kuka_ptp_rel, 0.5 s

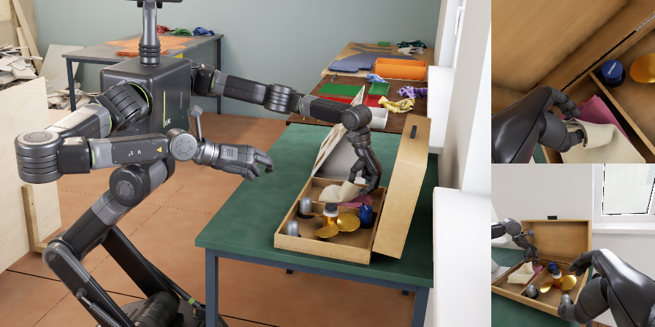R joints 139 95 -139 134 77 -23 56, 402 -220 1041, 18 71 -68, 97 0 26, 60, tips 15 9 124, 24 84 125, 6 84 125, -10 40 66, -21 39 59. L joints 80 15 -73 47 65 -78 28, 636 133 877, -37 1 -93, -93 5 37, 22, tips 15 -28 125, 23 -65 126, 7 -66 125, -10 -40 66, -21 -39 59. Torso joints 282. Base. Camera 773 -1472 1556, -28 89 -36, 95 31 2

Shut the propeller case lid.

R: PTP_REL {A1 -0.09, A2 -0.04, A3 -0.12, A4 -0.05, A5 -0.11, A6 0.15, A7 0.02}
R: GRIP(59.8)
L: PTP_REL {A1 0.34, A2 0.88, A3 -2.23, A4 3.84, A5 -1.09, A6 3.10, A7 3.27}
L: GRIP(22.5)
